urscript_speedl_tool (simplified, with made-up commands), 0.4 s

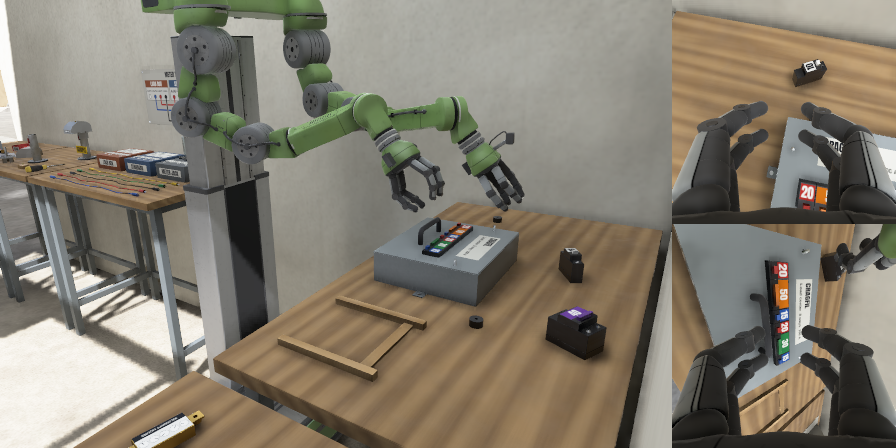R 198 318 1098, 50 79 -36, 64 -62 -46, 40, tips 19 -28 147, 18 28 146, -18 28 147, -18 -28 146. L 408 334 1125, 56 79 -26, -43 0 -90, 36, tips 19 26 147, 18 -26 147, -18 -27 146, -18 26 147. Base. Camera 485, -1 32 95, 100 4 0

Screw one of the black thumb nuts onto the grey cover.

right: speedl(in_tool([0.000, -0.002, -0.005, 0.00, 0.00, 0.00]), a=5)
right: rq_move(175)
right: set_thumb([0.000, 0.000, 0.000])
right: set_index([0.000, 0.000, 0.000])
right: set_middle([0.000, 0.000, 0.000])
right: set_ring([0.000, 0.000, 0.000])
left: speedl(in_tool([-0.002, -0.001, -0.006, 0.00, 0.00, 0.00]), a=5)
left: rq_move(182)
left: set_thumb([0.000, 0.000, 0.000])
left: set_index([0.000, 0.000, 0.000])
left: set_middle([0.000, 0.000, 0.000])
left: set_ring([0.000, 0.000, 0.000])
set_base([0.036, 0.000, 0.000])
